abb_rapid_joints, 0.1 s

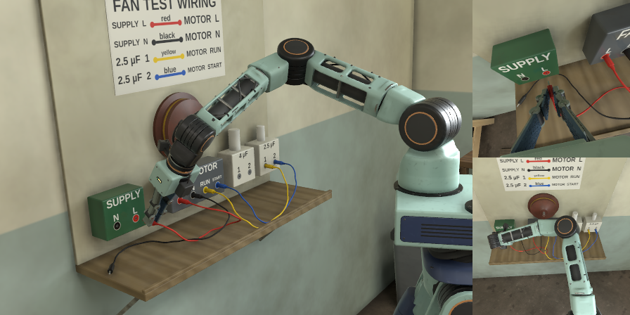R joints 24 66 69 98 -107 72 103, 670 108 108, 55 -25 -80, -41 -91 0, 12. Torso joints 405. Camera 96 1273 588, 28 -92 -26, -96 -28 -5
MoveAbsJ [23.9,66.2,68.7,97.8,-106.6,71.6,103.3], vmax, fine, tool0;
g_MoveTo 11.6;
Set_torso [405.2];

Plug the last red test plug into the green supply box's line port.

MoveAbsJ [23.6,66.6,68.3,95.3,-106.3,70.8,101.7], vmax, fine, tool0;
g_MoveTo 0.4;
